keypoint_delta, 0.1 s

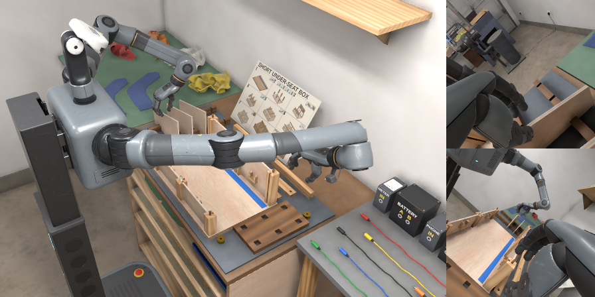R 247 895 1008, -20 95 24, -64 -31 70, 46, tips 17 16 123, 26 78 125, 6 78 125, -13 40 66. L -245 1039 1566, -1 100 0, 91 1 41, 24, tips 17 -27 123, 25 -67 125, 6 -67 124, -14 -67 121. Base. Camera 1196, 0 62 78, 100 -1 0

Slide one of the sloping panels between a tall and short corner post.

R500500500497499503503502497t500500500i500500500m500499500r500500500 L500506500504500502496500498t500500500i500500500m500500500r500500500 B500500500
